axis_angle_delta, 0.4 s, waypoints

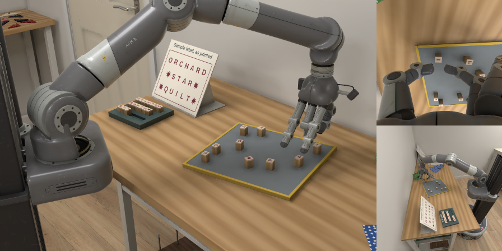R 739 -48 69, -4 -2 -100, -85 -53 5, 21, tips 0 -23 158, 30 125 157, 0 21 161, -30 122 159. Base. Camera 45 -1201 748, 24 87 -44, 95 -30 -5

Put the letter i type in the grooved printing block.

position: 0.2 -0.3 -3.0; rotation: 0.00 -0.21 0.98 0.9; thumb: 0.0 0.0 0.1; index: 0.0 0.0 0.0; middle: 0.0 0.0 0.0; ring: 0.0 0.3 -0.3
base: 0.0 0.0 0.0
